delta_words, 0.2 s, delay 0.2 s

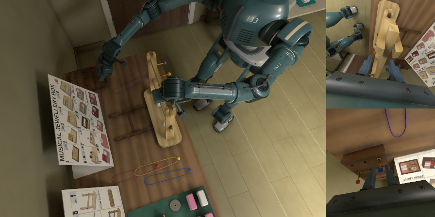R -351 1018 692, -47 87 -15, 30 0 -95, 26. L -3 768 428, -12 91 40, -96 0 -29, 44. Base. Camera 1097, -1 90 44, 100 2 0

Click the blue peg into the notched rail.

R right 0 close 26 L close 44 B500500500
